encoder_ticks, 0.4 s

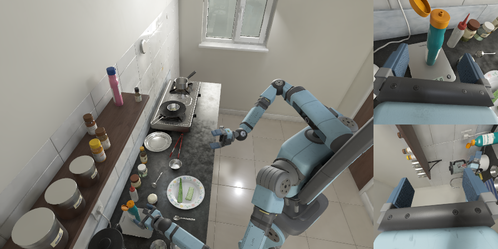R joints 98 0 -113 105 -31 -40 -140, 463 253 1372, 34 94 0, 0 0 -100, 94. L joints -28 38 31 97 44 -18 1, 437 756 1103, 88 32 -34, 34 -94 0, 94. Torso joints 569. Camera -173 904 2288, 60 -44 -67, -58 -81 1
3168,2051,757,3248,1700,1589,459,94,1730,2483,2404,3146,2551,1845,2062,94,569

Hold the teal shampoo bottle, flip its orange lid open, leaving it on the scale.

3167,2051,757,3246,1700,1590,459,94,1682,2461,2456,3212,2560,1813,2059,94,569
